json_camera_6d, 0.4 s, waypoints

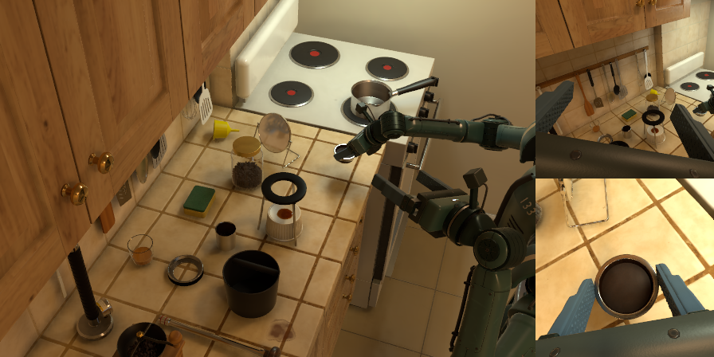R 230 -85 1933, -51 28 81, 63 -53 58, 69. L 232 3 1128, -57 -50 65, 77 -6 64, 110. Base. Camera 1329, 0 -74 -67
{"right": {"position": [0.230, -0.085, 1.933], "rotation": [-0.591, -0.802, -0.091, 0.626, -0.526, 0.576], "gripper": 0.069}, "left": {"position": [0.232, 0.003, 1.128], "rotation": [0.279, -0.866, -0.414, 0.769, -0.056, 0.637], "gripper": 0.110}, "base": [0.000, 0.000, 0.000]}

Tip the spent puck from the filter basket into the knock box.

{"right": {"position": [0.243, -0.089, 1.835], "rotation": [-0.559, -0.805, -0.198, 0.573, -0.548, 0.609], "gripper": 0.055}, "left": {"position": [0.232, 0.003, 1.128], "rotation": [0.279, -0.866, -0.414, 0.769, -0.057, 0.637], "gripper": 0.110}, "base": [0.000, 0.000, 0.000]}
